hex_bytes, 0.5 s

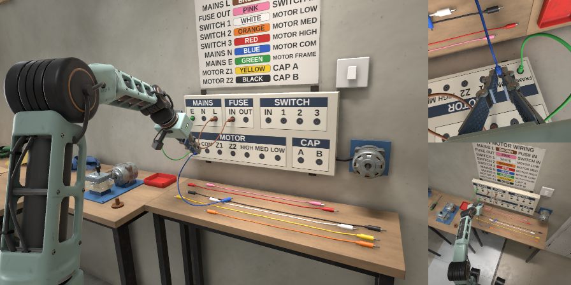R -83 240 926, 32 67 66, -90 -1 44, 11. Base. Camera 412, -1 23 97, 100 6 0

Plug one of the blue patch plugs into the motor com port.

7BD806945891791871FFF800800800
